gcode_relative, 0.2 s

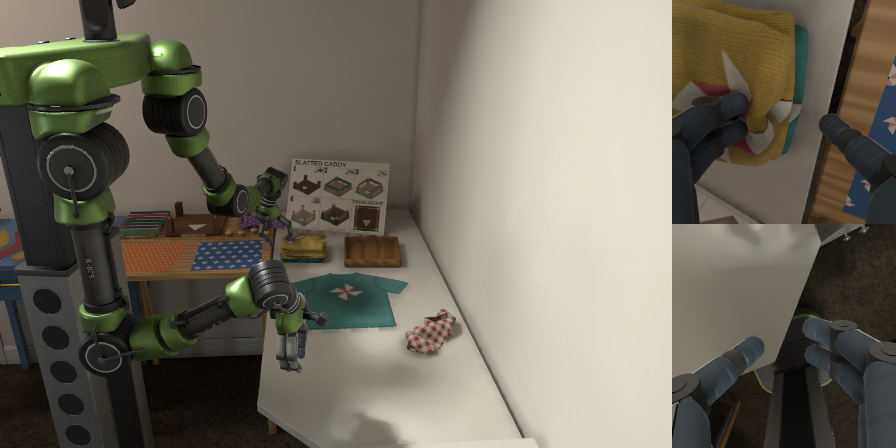R 420 -114 183, 8 1 -100, -21 -98 -3, 30, tips 0 -24 146, 12 23 147, -12 23 147. L 217 766 69, 32 4 -95, -94 -13 -33, 53, tips 0 36 145, 12 -34 146, -12 -35 146. Base. Camera 594 -1108 914, -8 92 -38, 100 9 0

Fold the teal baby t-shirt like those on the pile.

T1 G91 G1 X0.0 Y0.0 Z0.0 A0.0 B0.0 C0.0 S29.3
T2 G91 G1 X-5.9 Y-1.3 Z5.7 A0.2 B-1.3 C0.1 S59.1
T2 M100 (thumb) 0.0 1.3 -0.1
T2 M100 (index) 0.0 -2.6 -0.1
T2 M100 (middle) 0.0 -1.8 0.1
